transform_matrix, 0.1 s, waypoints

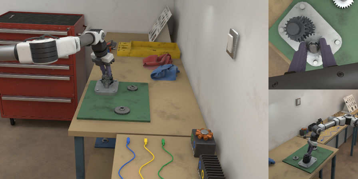R 748 380 113, 16 30 -94, 89 -46 0, 26. Camera 1034 -1051 699, -9 90 -42, 99 12 4
matrix: 0.429 0.889 0.161 0.748 0.835 -0.458 0.304 0.380 0.344 0.003 -0.939 0.113; gripper: 0.026

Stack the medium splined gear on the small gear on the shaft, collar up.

matrix: 0.432 0.888 0.157 0.747 0.837 -0.459 0.299 0.379 0.338 0.002 -0.941 0.104; gripper: 0.000
